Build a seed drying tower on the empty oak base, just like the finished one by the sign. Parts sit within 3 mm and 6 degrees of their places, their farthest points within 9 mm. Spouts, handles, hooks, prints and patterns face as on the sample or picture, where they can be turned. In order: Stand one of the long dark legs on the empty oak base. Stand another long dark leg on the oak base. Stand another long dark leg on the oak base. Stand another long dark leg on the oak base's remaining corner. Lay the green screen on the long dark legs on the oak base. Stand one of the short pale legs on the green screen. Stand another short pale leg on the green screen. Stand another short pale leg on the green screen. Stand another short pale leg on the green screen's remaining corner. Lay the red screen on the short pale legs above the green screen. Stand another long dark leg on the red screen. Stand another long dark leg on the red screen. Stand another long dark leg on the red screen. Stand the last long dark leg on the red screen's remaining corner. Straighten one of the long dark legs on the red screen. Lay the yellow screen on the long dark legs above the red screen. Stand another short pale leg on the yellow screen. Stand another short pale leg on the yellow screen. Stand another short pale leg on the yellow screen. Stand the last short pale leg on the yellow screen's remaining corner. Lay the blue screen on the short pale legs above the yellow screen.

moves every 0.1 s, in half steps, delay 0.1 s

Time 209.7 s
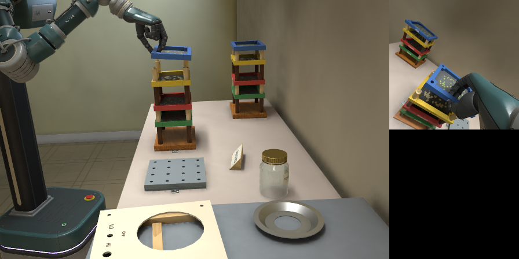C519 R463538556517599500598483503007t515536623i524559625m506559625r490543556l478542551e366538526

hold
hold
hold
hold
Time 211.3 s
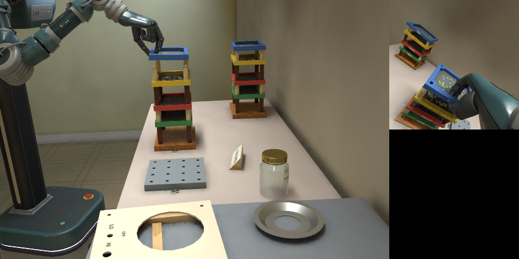C519 R462541558524597500597476503008t515536623i524558625m508558625r490543556l478542551e361541528

Rt502516495i498491497m498488494
hold
hold
R498498503
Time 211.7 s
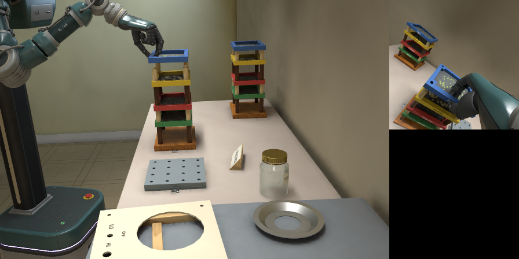C519 R462542558525597500597475503008t515535623i523558625m506558625r490543556l478542551e360542528

hold
hold
R499508502500496500500
R502518501
R502520501500496503500
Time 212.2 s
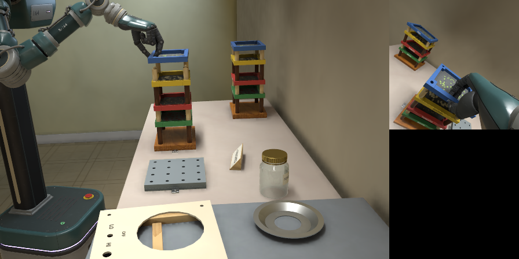C519 R462543558525597501597475504008t515535623i523558625m506558625r490543556l478542551e359542528

R500514503499498504500
R499506502499500504500
hold
hold
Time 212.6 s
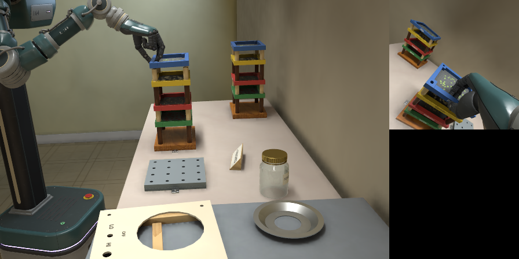C519 R462546558522598501597478505008t515535624i523558625m506558625r490543556l478542551e360542529

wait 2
R499500502
R499502502t501513496i499493498m499492496
R498504503t500504499i500498499m500497499
Rt500499500i500501500m500501500
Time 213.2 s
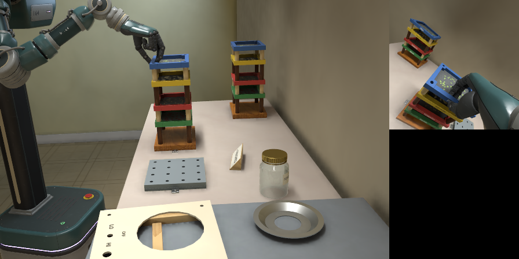C519 R462546558522597501597478505008t515535624i524558625m506558625r490543556l478542551e359543529

R498500503t500499500i500501500m500501500
Rt500498500i500501500m500501500
Rt500498500i500502500m500502500
Rt500494500i500505500m500506500r500499501l500499501
Rt500495500i500505500r501497503l501498504
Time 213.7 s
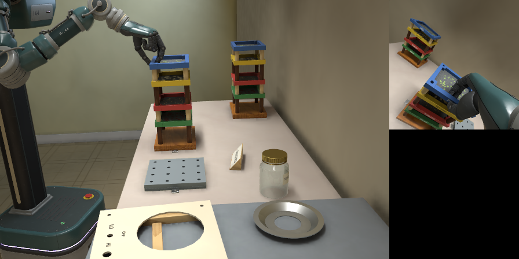C519 R462547558522597501597478505016t515531624i524562625m506562626r490542556l478542551e359543529

Rr500498506l500499503
Rr500499505l501498505
Ri500501500l500500503
Rr500500502l500500503
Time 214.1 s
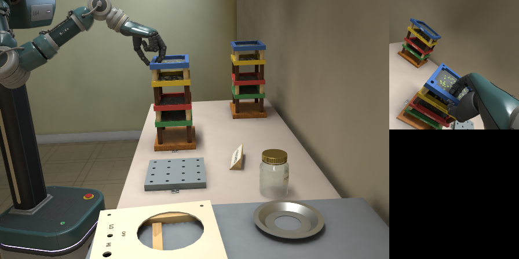C519 R462547558522597501597478505023t515528624i524566625m506566626r490540562l478540556e359543529

R499486502t500500501r500500502l500500502
R499466502r500500502
R487442500t500494501i500506500m500506500r500500502
R467428497t500488500i500512500m500512500r500500502l501500501
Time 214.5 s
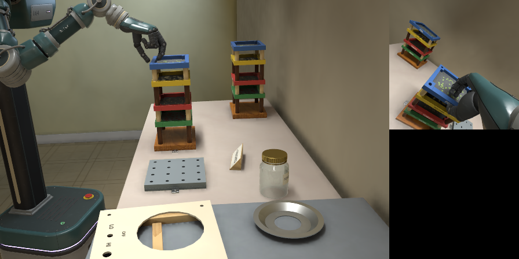C519 R462541558522597501597478505026t515527625i524567625m506567626r490540564l478540558e361541528

R442430490t500488500i500512500m500512500
R421444484
R417462483l500499501
R432474487
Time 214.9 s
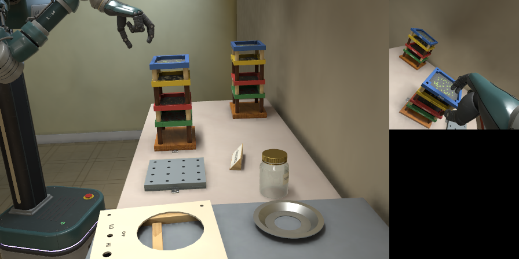C519 R448530555523597501597477504049t514515625i524579625m506579626r490540566l479540559e355537521

R459484493
R483494499
hold
hold
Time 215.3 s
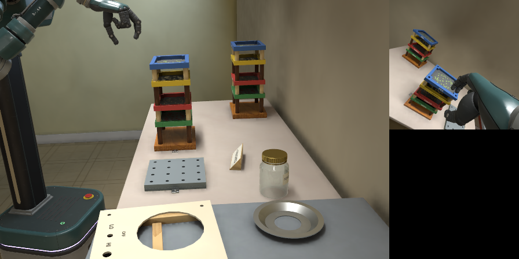C519 R443528553522597501597478505049t514515625i524579625m506579626r490540566l478539560e351536519

hold
hold
hold
hold
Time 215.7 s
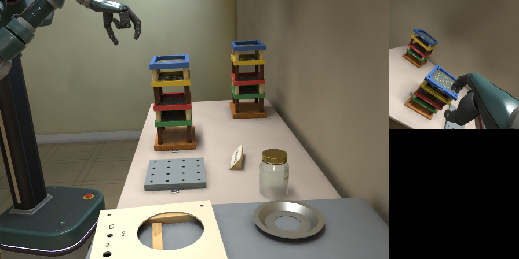C519 R443528553522598501597478505049t514515625i524579625m506579626r490540566l478539560e351536519

hold
hold
hold
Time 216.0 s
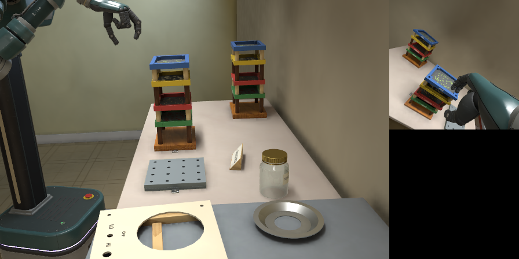C519 R443528553522598501597478505049t514515625i524579625m506579626r490540566l478539560e351536519

hold
R498498503
done
